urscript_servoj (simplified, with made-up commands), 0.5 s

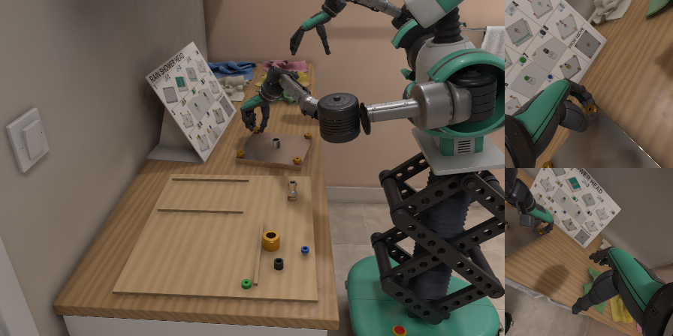R joints 75 99 -35 131 -88 80 -143, 399 -328 239, 0 0 -100, 100 0 0, 96, tips 15 -12 123, 21 106 124, 4 106 125, -13 107 122, -28 104 102. L joints 90 9 -85 78 57 -62 41, 572 -125 38, -1 0 -100, -84 55 1, 16, tips 17 -32 123, 24 -64 125, 6 -64 124, -10 -40 62, -21 -40 56. Torso joints 211. Base. Camera 446 1185 625, 10 -87 -49, -100 -10 -3
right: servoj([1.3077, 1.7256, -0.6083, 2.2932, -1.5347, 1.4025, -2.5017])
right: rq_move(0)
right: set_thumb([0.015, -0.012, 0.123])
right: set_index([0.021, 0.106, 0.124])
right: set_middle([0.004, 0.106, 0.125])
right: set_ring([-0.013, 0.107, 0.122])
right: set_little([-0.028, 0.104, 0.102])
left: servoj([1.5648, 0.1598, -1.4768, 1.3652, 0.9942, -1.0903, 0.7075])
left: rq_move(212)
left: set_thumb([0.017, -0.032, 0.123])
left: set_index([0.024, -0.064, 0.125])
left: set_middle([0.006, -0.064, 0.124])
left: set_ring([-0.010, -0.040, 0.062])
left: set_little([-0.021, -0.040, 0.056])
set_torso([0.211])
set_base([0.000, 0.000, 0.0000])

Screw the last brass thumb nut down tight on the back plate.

right: servoj([1.3085, 1.7228, -0.6054, 2.2914, -1.5345, 1.4067, -2.5021])
left: servoj([1.5202, 0.0620, -1.3100, 0.9592, 1.6468, -1.1278, -0.6890])
left: rq_move(214)
left: set_thumb([0.017, -0.031, 0.124])
left: set_index([0.024, -0.065, 0.125])
left: set_middle([0.006, -0.064, 0.125])
left: set_ring([-0.010, -0.040, 0.061])
set_base([0.000, 0.000, 0.0003])
